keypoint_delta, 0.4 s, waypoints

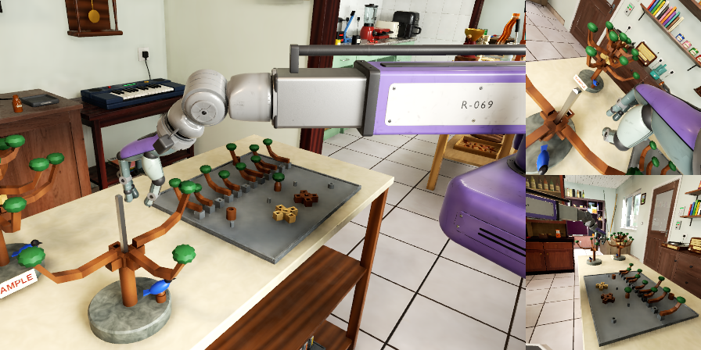R -200 338 619, -7 100 2, -92 -8 38, 20, tips 15 30 122, 23 65 123, 7 65 123, -9 32 79, -18 32 70. Base. Camera 531, 2 42 91, 100 -5 0

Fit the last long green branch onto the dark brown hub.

R531510646506499507509503476t500501500i500500500m500500500r500500500l501500500 B500500500
